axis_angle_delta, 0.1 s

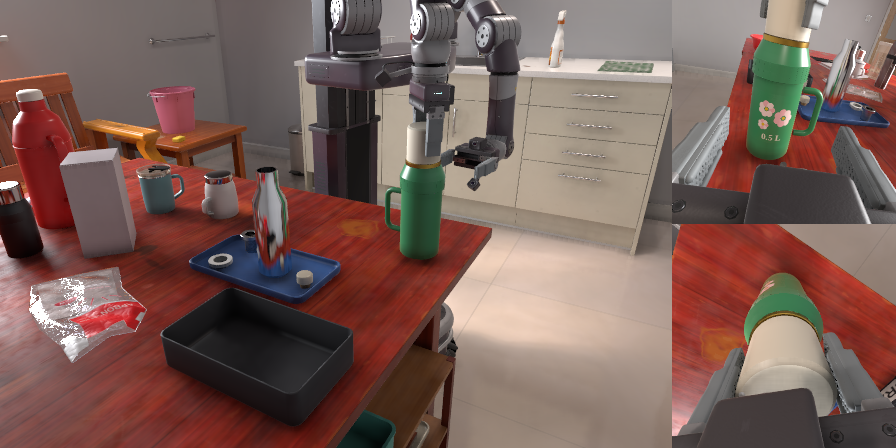R 381 -357 990, 0 0 -100, 78 -62 0, 69. L 363 -191 897, 3 -100 0, -100 -3 1, 94. Base. Camera 894 -1172 1252, -62 66 -41, 74 67 -3

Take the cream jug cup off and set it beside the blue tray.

right position: -0.4 1.2 0.1; rotation: 0.00 0.00 1.00 13.0; gripper: 5.7
left position: 0.0 0.0 0.0
